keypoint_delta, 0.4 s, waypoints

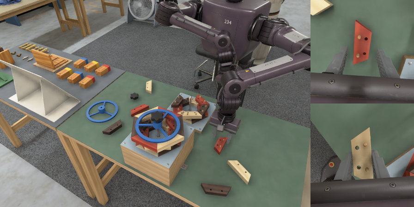R 338 725 868, 19 91 -36, -90 1 -44, 32. L 246 765 640, 0 100 0, -84 0 55, 52. Base. Camera 822, -4 65 76, 100 5 0

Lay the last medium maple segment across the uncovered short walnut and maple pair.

R464492524403502466455501523 L500500500
